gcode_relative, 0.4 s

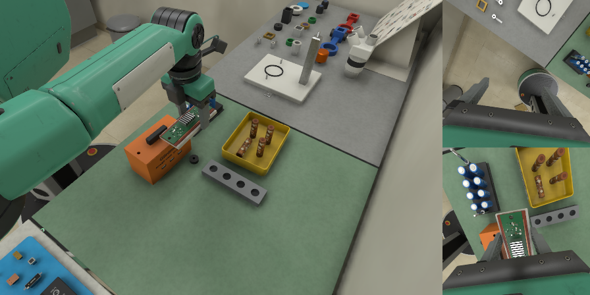R 548 -65 138, 7 4 -100, 89 -45 5, 57. L 479 403 304, 0 0 -100, 0 -100 0, 110. Camera 686 -494 582, -10 62 -78, 98 19 3

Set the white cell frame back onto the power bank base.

T1 G91 G1 X-9.8 Y87.3 Z16.1 A-1.3 B2.6 C0.3 S46.6
